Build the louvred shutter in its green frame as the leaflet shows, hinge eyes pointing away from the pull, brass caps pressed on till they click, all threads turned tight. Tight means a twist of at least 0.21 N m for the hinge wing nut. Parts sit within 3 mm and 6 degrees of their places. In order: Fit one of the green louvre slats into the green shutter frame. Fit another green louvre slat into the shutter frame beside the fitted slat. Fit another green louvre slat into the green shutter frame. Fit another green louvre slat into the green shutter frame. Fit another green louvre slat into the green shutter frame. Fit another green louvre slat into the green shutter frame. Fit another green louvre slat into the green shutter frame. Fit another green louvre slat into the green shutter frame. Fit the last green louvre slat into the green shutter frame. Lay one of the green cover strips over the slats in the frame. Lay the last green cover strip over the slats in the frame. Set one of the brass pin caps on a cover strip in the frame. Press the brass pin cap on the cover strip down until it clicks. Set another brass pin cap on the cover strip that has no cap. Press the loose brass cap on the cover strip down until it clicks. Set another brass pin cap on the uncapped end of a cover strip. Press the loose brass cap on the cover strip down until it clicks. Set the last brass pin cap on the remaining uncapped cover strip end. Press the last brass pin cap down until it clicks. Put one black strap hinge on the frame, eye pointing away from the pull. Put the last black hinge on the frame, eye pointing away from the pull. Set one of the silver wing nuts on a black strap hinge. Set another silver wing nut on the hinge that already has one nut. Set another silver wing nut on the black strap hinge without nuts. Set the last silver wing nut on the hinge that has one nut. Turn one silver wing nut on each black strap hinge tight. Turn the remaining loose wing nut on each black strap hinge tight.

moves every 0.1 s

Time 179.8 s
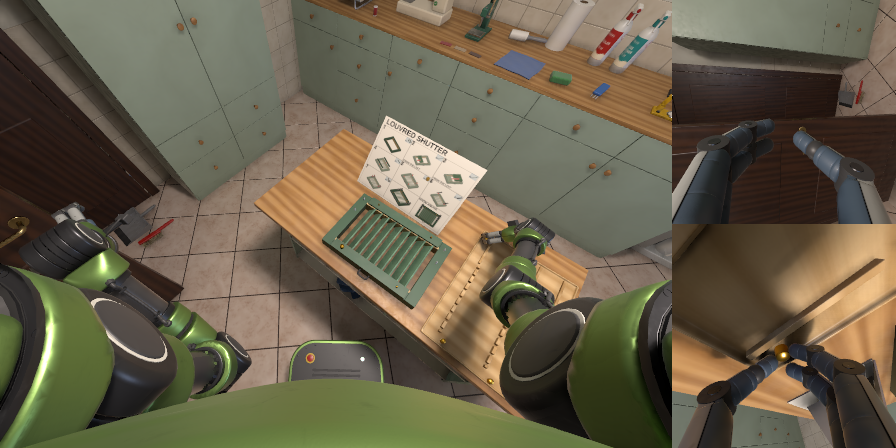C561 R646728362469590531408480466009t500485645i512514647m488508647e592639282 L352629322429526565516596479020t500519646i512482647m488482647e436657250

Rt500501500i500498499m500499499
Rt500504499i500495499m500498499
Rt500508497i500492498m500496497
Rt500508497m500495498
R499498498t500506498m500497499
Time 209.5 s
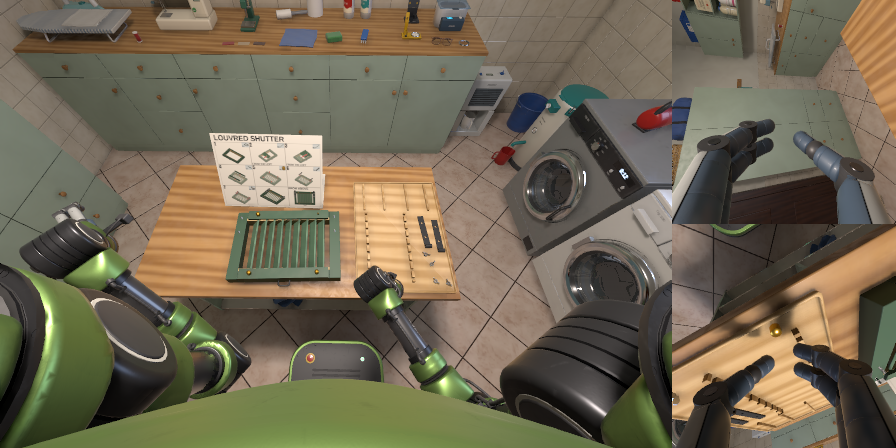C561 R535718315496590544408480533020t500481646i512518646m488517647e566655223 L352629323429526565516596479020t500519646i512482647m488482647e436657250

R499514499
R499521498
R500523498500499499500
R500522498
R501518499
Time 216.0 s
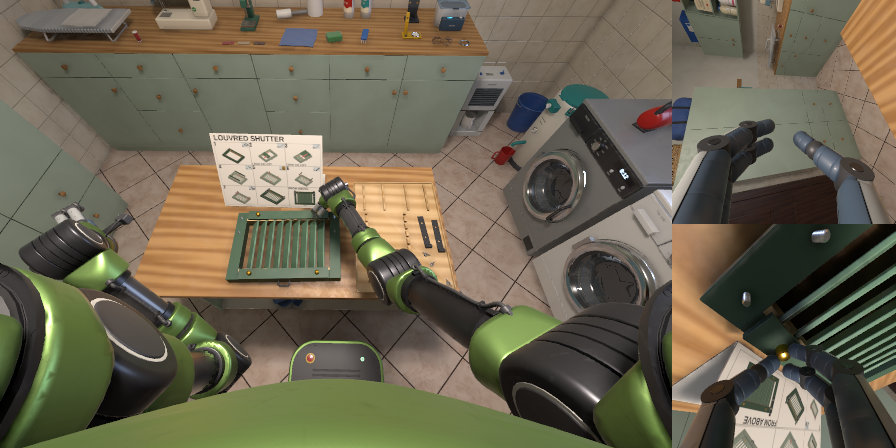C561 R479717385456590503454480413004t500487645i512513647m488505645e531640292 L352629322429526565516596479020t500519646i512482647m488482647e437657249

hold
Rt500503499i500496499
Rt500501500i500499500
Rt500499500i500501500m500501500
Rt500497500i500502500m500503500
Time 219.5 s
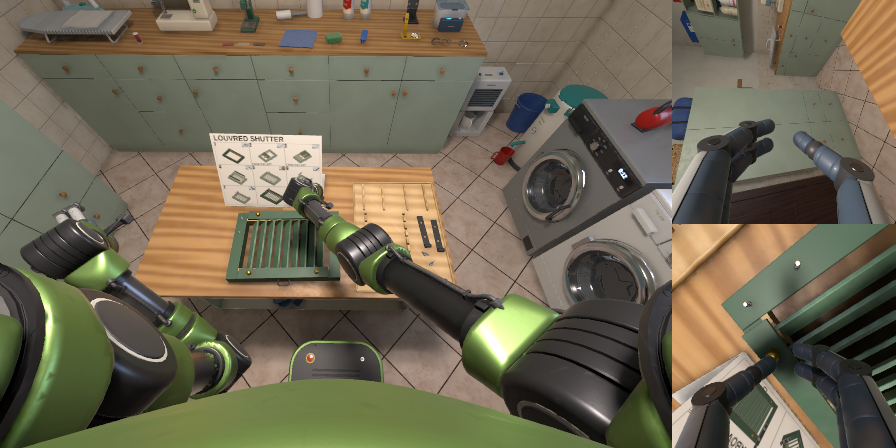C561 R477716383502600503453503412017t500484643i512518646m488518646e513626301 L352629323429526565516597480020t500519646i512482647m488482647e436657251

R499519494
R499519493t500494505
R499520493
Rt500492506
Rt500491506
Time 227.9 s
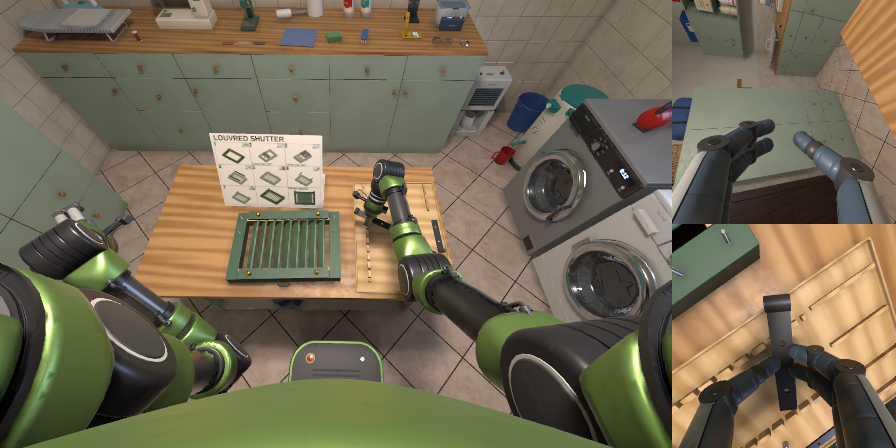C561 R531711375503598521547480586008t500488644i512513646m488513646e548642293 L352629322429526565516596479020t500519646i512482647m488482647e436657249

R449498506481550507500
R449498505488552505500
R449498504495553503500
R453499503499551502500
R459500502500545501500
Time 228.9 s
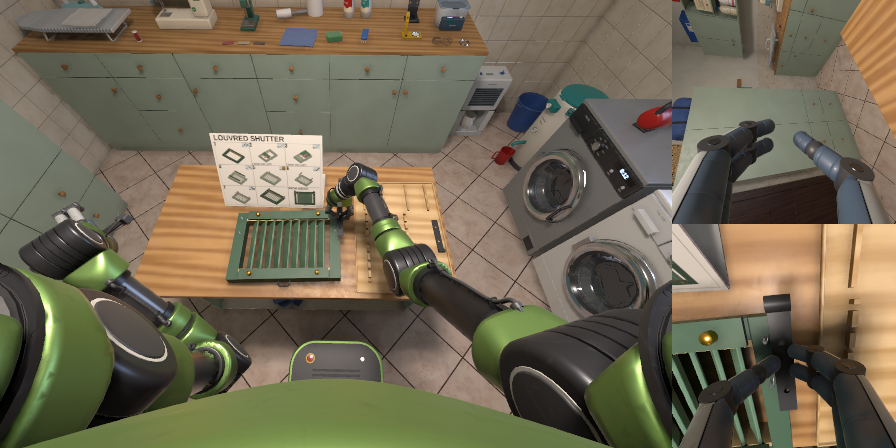C561 R501714377503600499600497502008t500488644i512513646m488513646e539639296 L352629322429526565516596479020t500519646i512482647m488482647e437657249

hold
hold
hold
hold
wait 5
R500499499
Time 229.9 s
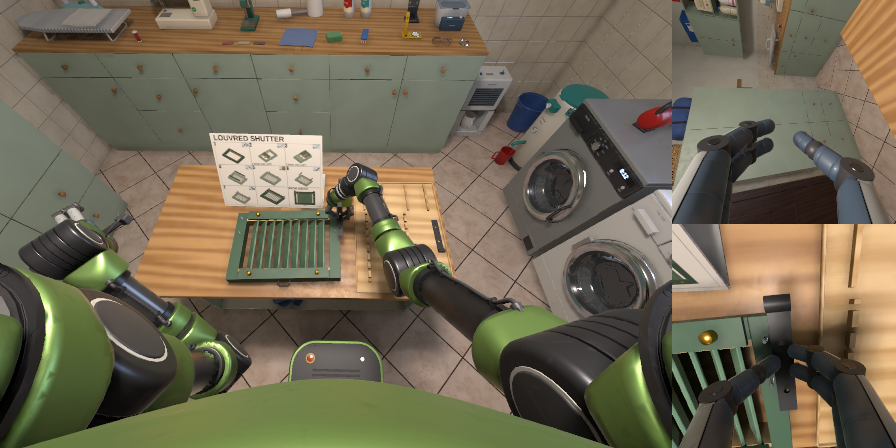C561 R501714377503600500600497502008t500488644i512513646m488513646e539639296 L352629322429526565516596479020t500519646i512482647m488482647e437657249

R498499499
R496499499
R494499499
R494498499
R494498499
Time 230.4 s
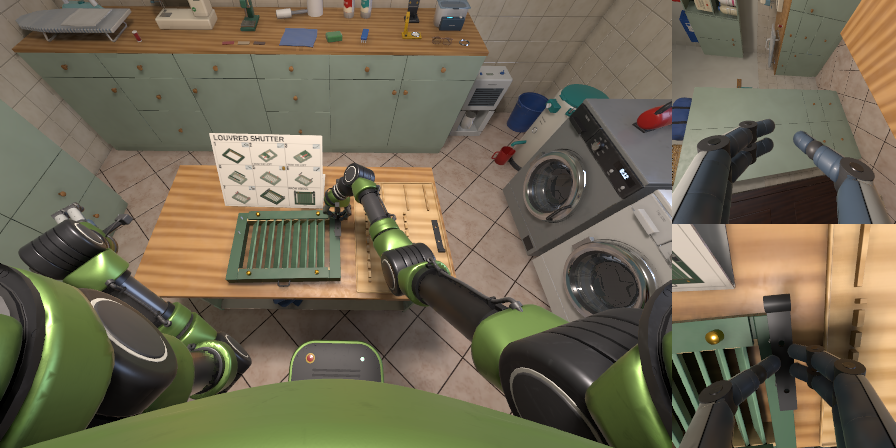C561 R499714377503600500600497502008t500488644i512513646m488513646e539639296 L352629322429526565516596479020t500519646i512482647m488482647e437657249

R494498499
R494499498
R494499498
R495501499
R497503499
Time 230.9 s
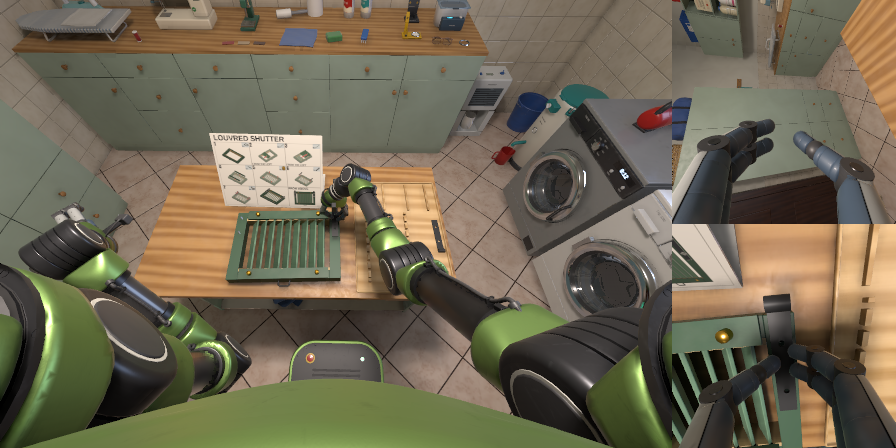C561 R496714377503600500600497502008t500488644i512513646m488513646e537638297 L352629322429526565516596479020t500519646i512482647m488482647e437657249

R499504499
R501505498
R501505499
R501506499
R501506499
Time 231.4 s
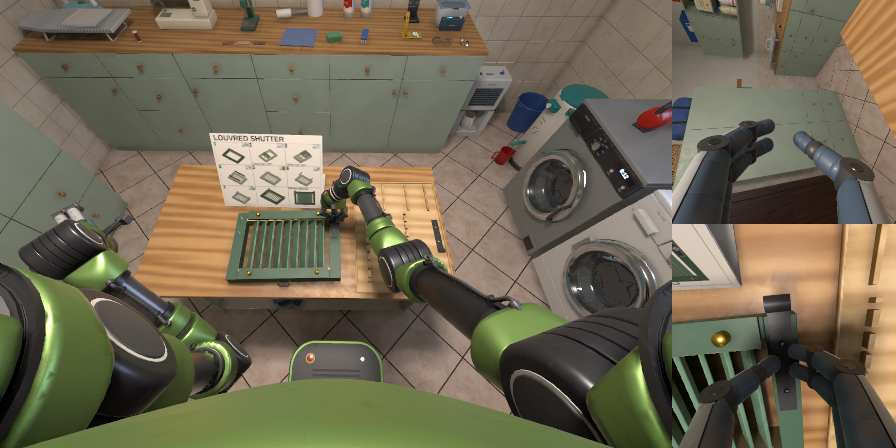C561 R496717377503600500600497502008t500488644i512513646m488513646e537637298 L352629322429526565516596479020t500519646i512482647m488482647e437657249

R501506499
R501506498
R501505499
hold
hold
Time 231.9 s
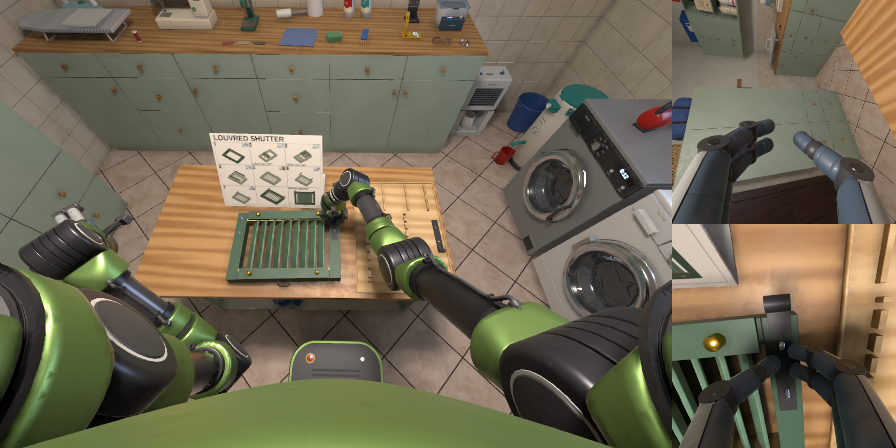C561 R496720377503600500600497502008t500488644i512513646m488513646e536636299 L352629322429526565516596479020t500519646i512482647m488482647e437657249

R501499499
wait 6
Rt500507497
Rt500502499i500498499m500498499
Rt500495501i500504500m500504500
Rt500492502i500507501m500507501
Rt500491502m500508501
R502499499m500505501
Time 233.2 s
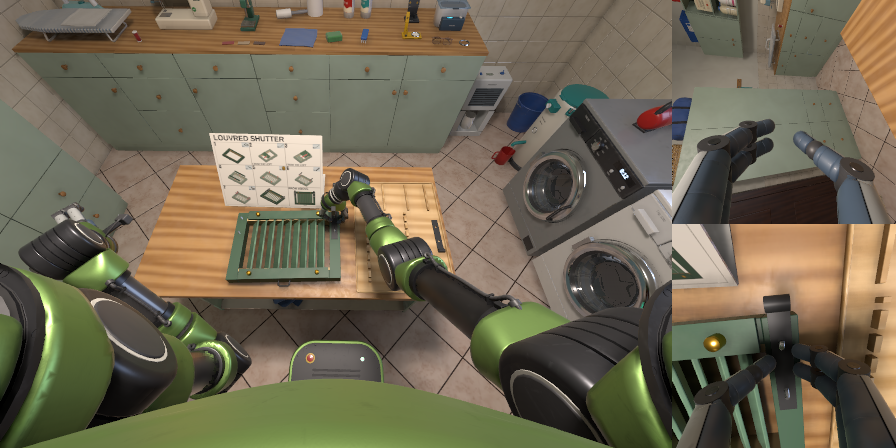C561 R496720377503600500600497502019t500481645i512518646m488518646e536636299 L352629322429526565516596479020t500519646i512482647m488482647e437657249

Rt500498500
hold
R501497499
R501489499
R505482498
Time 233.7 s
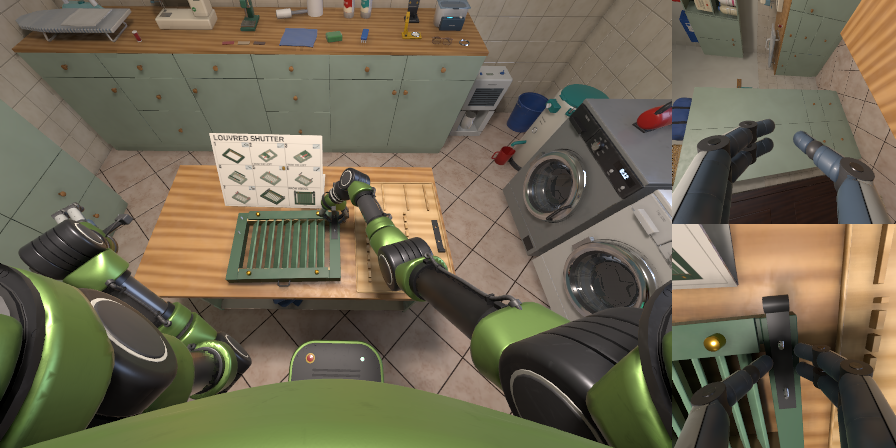C561 R496719377503600500600497502023t500479646i512519647m488520647e537637298 L352629322429526565516596479020t500519646i512482647m488482647e437657249

R519480496
R537484493
R556490492
R569496490500501500500
R577499489
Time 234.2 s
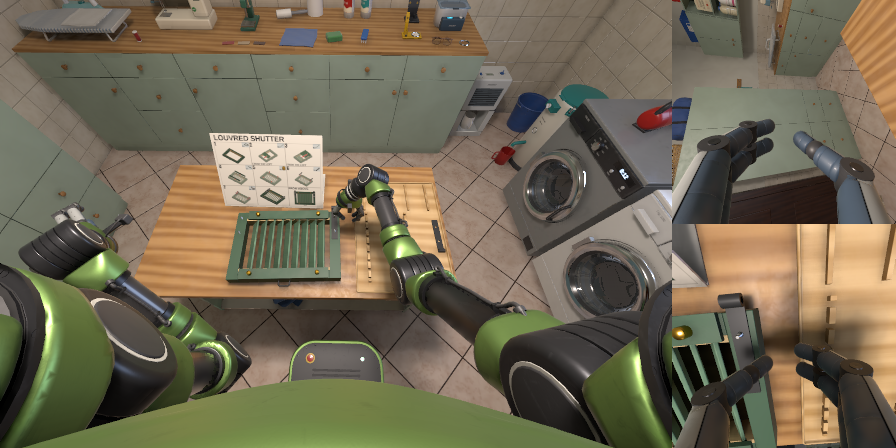C561 R513713375503600500600497502023t500479646i512519647m488520647e545643291 L352629322429526565516596479020t500519646i512482647m488482647e437657249

R579500488
R579499488500500501500
R579499488
R578499489
R578500488
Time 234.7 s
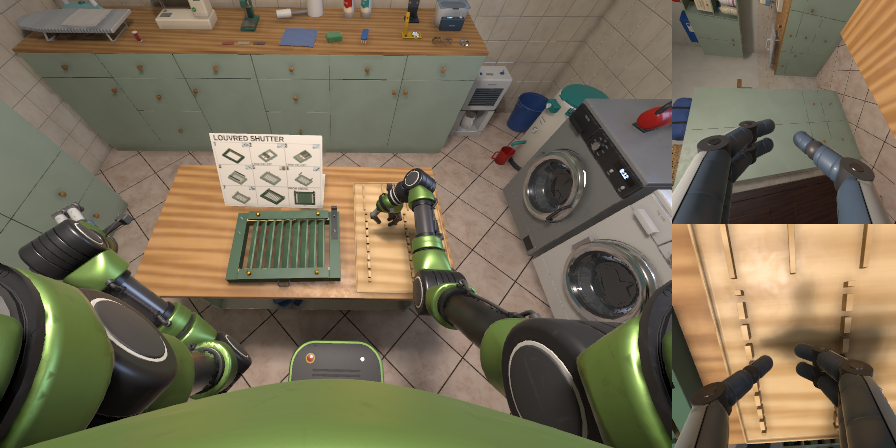C561 R547713371501600500600499501023t500479646i512520647m488520647e557647285 L352629322429526565516596479020t500519646i512482647m488482647e436657249

R578500488500501500500
R579500488
R578499489
R576500489500500500500
R568503490
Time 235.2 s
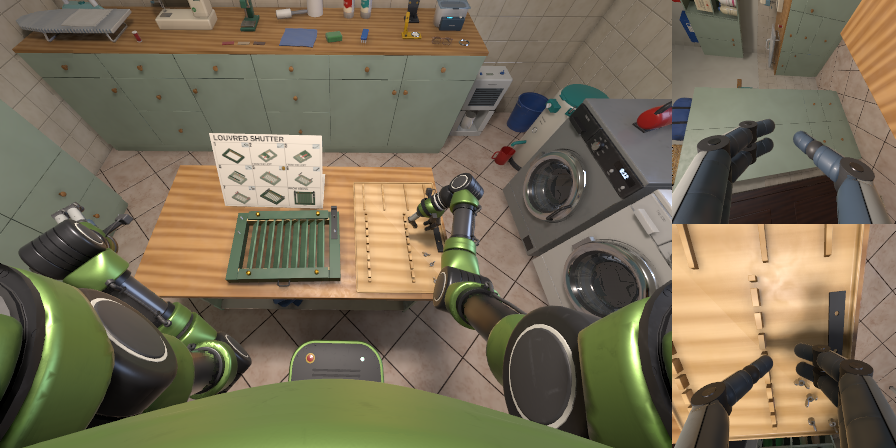C561 R581713366500600501600500501023t500479646i512520647m488520647e569645286 L352629322429526565516596479020t500519646i512482647m488482647e436657249

R554509491
R533514494
R515517497
R504512499
hold
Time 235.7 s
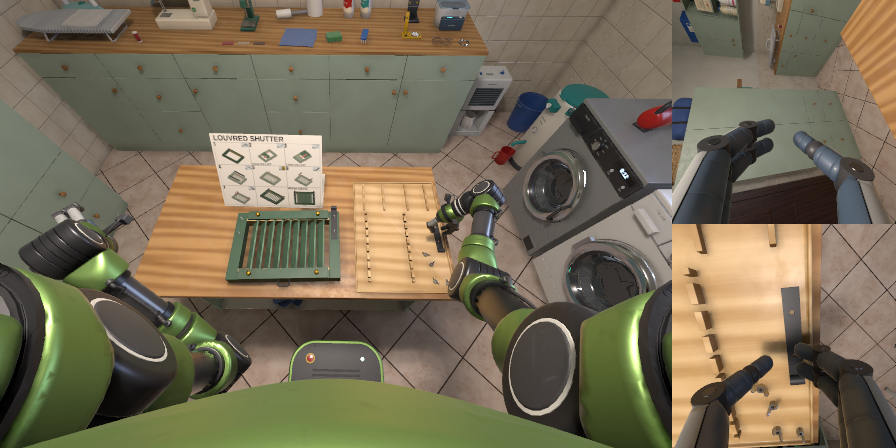C561 R595718364500600500600500501023t500479646i512520647m488520647e576642289 L352629322429526565516596479020t500519646i512482647m488482647e436657249

R500500499500500500500
hold
R500499499
hold
hold
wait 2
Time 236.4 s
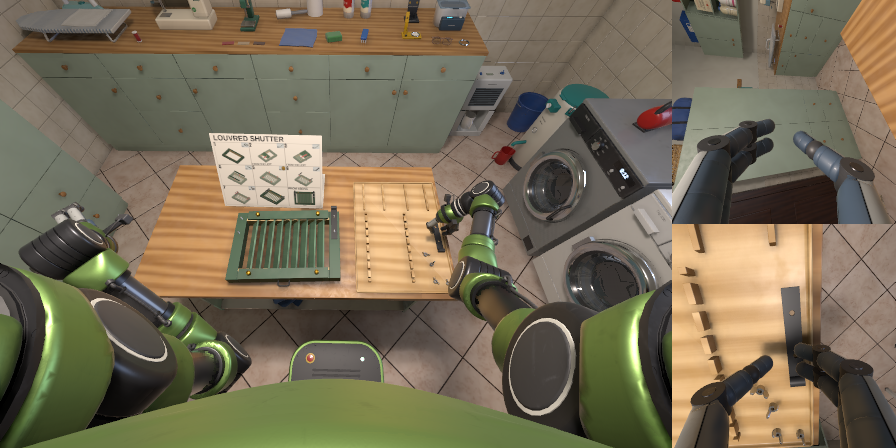C561 R595719364500600500600500501023t500479646i512520647m488520647e576642289 L352629322429526565516596479020t500519646i512482647m488482647e436657249

hold
R499499499
hold
hold
R499499499
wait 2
R499505498
R499512497
R499517497
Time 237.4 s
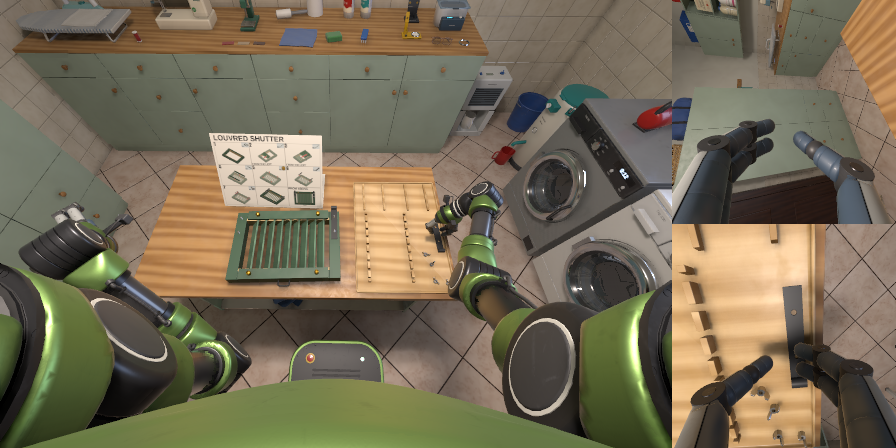C561 R595720364500600500600500501023t500479646i512520647m488520647e576642289 L352629322429526565516596479020t500519646i512482647m488482647e436657249

R499519498500499500500
R499518499
R500516499
R500510498500500500500
R499504498
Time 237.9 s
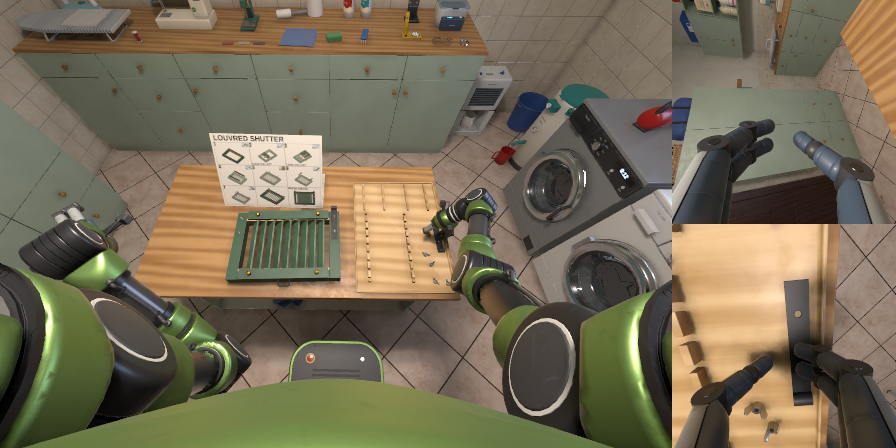C561 R595728364500600500600500502023t500479646i512520647m488520647e578639292 L352629322429526565516596479020t500519646i512482647m488482647e436657249

R495501498
R491501498i500501500
R488501499
R488500499
R491498499m500499500
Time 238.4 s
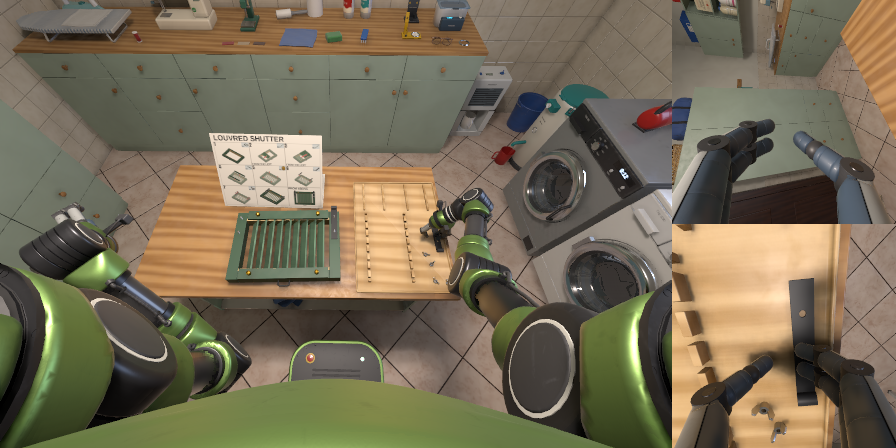C561 R592728364500600500600500502024t500479646i512520647m488521647e576641291 L352629322429526565516596479020t500519646i512482647m488482647e436657250

R495496498
R503496498
R509497499
R513498499
R513500499
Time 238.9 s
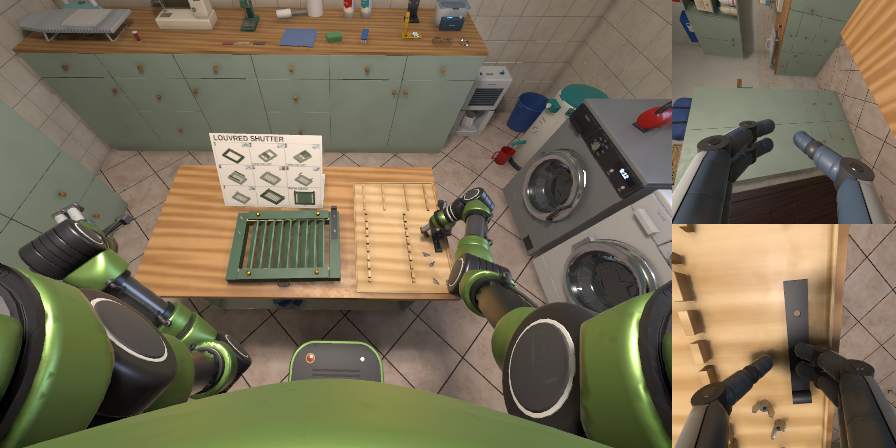C561 R592727364500600500600500502024t500479646i512520647m488520647e576641291 L352629322429526565516596479020t500519646i512482647m488482647e436657249

R509503499
R505506499
hold
R500502499
hold
